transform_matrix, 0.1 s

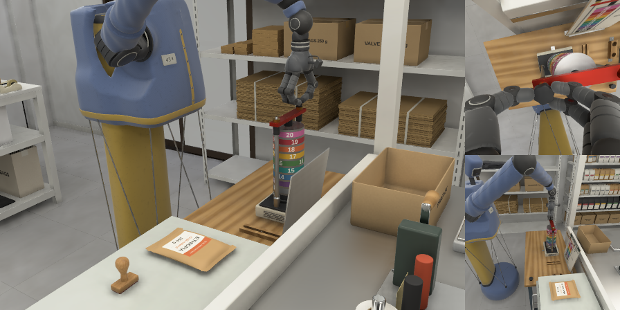R 718 -47 1132, 0 0 -100, -26 -97 0, 24, tips 0 -24 157, 15 23 160, -15 22 159. Base. Camera 1410 -1474 1556, -53 77 -36, 83 55 -4
matrix: 0.967 -0.256 -0.003 0.718 -0.256 -0.967 -0.004 -0.047 -0.002 0.005 -1.000 1.132; gripper: 0.024; thumb: 0.000 -0.024 0.157; index: 0.015 0.023 0.160; middle: -0.015 0.022 0.159
base: 0.000 0.000 0.000

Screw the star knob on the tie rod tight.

matrix: 0.768 -0.641 -0.002 0.718 -0.641 -0.768 -0.009 -0.048 0.004 0.008 -1.000 1.133; gripper: 0.009; thumb: 0.000 -0.015 0.153; index: 0.015 0.015 0.156; middle: -0.015 0.013 0.156
